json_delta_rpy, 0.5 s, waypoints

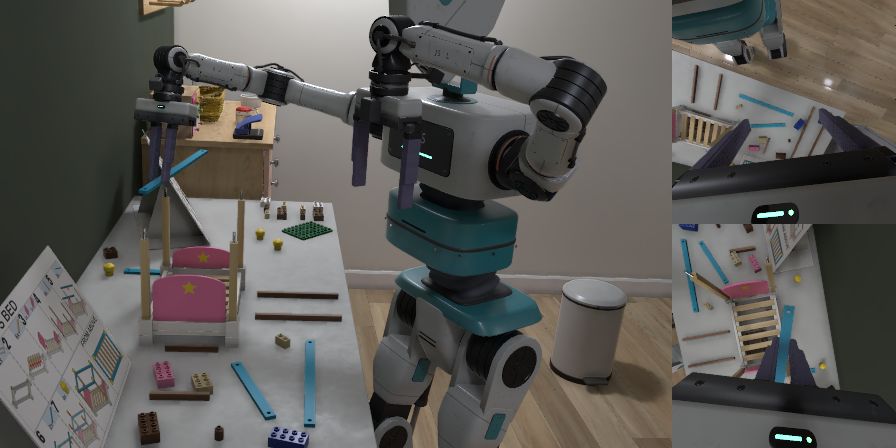R 547 -404 313, 19 19 -96, 69 -72 -1, 19. L 340 152 418, 0 0 -100, 0 100 0, 128. Base. Camera 1052 1130 772, -51 -80 -33, -85 52 6

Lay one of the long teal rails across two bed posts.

{"right": {"position": {"x": 33.0, "y": 115.8, "z": -15.6}, "rotation": {"roll": 1.4, "pitch": -1.8, "yaw": 19.1}, "grip": 0.01}, "left": {"position": {"x": -0.1, "y": 0.2, "z": 0.0}}}
